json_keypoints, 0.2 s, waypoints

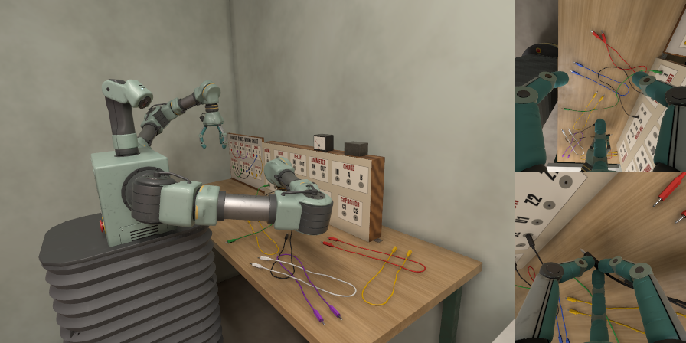R 571 -76 911, 50 25 -83, -74 -36 -56, 7, tips 0 -18 147, 8 1 142, -8 1 142. L 444 343 1150, 5 5 -100, 74 66 7, 95, tips 0 56 146, 48 -27 146, -48 -28 147. Base. Camera -70 -883 1330, 49 84 -24, 85 -52 -6
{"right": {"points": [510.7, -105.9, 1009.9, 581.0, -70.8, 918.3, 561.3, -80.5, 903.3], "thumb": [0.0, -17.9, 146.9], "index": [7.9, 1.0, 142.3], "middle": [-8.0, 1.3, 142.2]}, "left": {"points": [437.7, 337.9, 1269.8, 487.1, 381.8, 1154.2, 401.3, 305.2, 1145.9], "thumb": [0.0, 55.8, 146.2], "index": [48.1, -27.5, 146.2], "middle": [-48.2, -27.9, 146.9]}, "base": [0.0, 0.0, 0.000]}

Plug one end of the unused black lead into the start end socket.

{"right": {"points": [545.2, -48.8, 1021.5, 620.1, -28.8, 929.4, 604.3, -32.9, 917.8], "thumb": [0.0, -16.1, 146.0], "index": [-1.7, -0.4, 136.7], "middle": [1.3, -0.3, 137.0]}, "left": {"points": [437.3, 338.5, 1269.7, 487.0, 382.4, 1154.2, 401.0, 305.7, 1145.9], "thumb": [0.0, 56.1, 146.2], "index": [48.8, -27.8, 146.4], "middle": [-48.3, -28.3, 146.3]}, "base": [0.0, 0.2, 0.000]}
